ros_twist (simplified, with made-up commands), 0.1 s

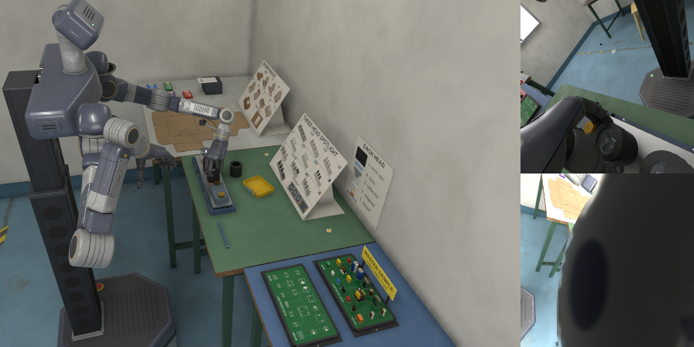R 211 -232 367, 0 0 -100, 68 73 1, 96, tips 15 -12 123, 21 106 124, 4 106 125, -13 107 122, -28 104 102. L 483 140 90, 0 0 -100, 59 81 0, 50, tips 14 -14 124, 24 -78 126, 6 -79 125, -10 -42 56, -22 -42 51. Base. Camera 161 -1283 1106, 29 77 -57, 95 -31 7

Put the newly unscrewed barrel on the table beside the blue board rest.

right_twist: {linear: {x: 0.000, y: 0.000, z: 0.000}, angular: {x: 0.00, y: 0.00, z: 0.00}}
right_gripper: {position: 0.096}
right_thumb: {thumb_x: 0.000, thumb_y: 0.000, thumb_z: 0.000}
right_index: {index_x: 0.000, index_y: 0.000, index_z: 0.000}
right_middle: {middle_x: 0.000, middle_y: 0.000, middle_z: 0.000}
right_ring: {ring_x: 0.000, ring_y: 0.000, ring_z: 0.000}
right_little: {little_x: 0.000, little_y: 0.000, little_z: 0.000}
left_twist: {linear: {x: 0.001, y: 0.001, z: 0.006}, angular: {x: 0.00, y: 0.01, z: 1.86}}
left_gripper: {position: 0.035}
left_thumb: {thumb_x: 0.000, thumb_y: 0.000, thumb_z: 0.000}
left_index: {index_x: 0.000, index_y: 0.000, index_z: 0.000}
left_middle: {middle_x: 0.000, middle_y: 0.000, middle_z: 0.000}
left_ring: {ring_x: 0.000, ring_y: 0.000, ring_z: 0.000}
left_little: {little_x: 0.000, little_y: 0.000, little_z: 0.000}
cmd_vel: {linear: {x: 0.000, y: 0.000}, angular: {z: 0.00}}
